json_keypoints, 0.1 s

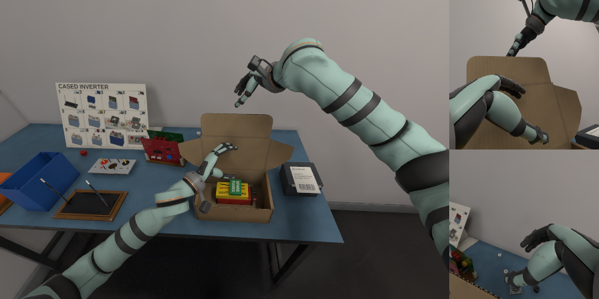R 620 -7 345, 11 60 -79, 99 -1 14, 50, tips 13 8 105, 18 71 105, 4 71 105. L 510 2 190, 44 -80 -40, -67 1 -74, 72, tips 13 3 105, 18 -82 105, 3 -82 106. Base. Camera 151 5 570, 74 4 -67, 5 -100 -1
{"right": {"points": [605.9, -79.5, 439.8, 585.0, -6.9, 340.2, 654.2, -7.4, 349.8], "thumb": [12.8, 8.0, 104.8], "index": [17.7, 70.5, 105.3], "middle": [3.5, 70.7, 105.3]}, "left": {"points": [457.1, 97.8, 238.4, 479.5, 2.1, 155.5, 541.2, 1.5, 224.3], "thumb": [12.7, 3.0, 104.7], "index": [17.6, -81.8, 105.3], "middle": [3.3, -82.2, 105.7]}, "base": [0.0, 0.0, 0.000]}

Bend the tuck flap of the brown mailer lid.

{"right": {"points": [606.3, -79.3, 433.2, 585.2, -6.8, 333.6, 654.7, -7.3, 343.2], "thumb": [13.0, 7.8, 104.8], "index": [16.9, 70.6, 105.5], "middle": [3.5, 70.8, 104.6]}, "left": {"points": [457.2, 97.8, 238.2, 481.7, 2.0, 157.6, 539.1, 1.6, 221.7], "thumb": [12.7, -2.0, 104.7], "index": [17.6, -75.8, 105.3], "middle": [3.3, -77.2, 105.7]}, "base": [0.1, 0.2, 0.000]}
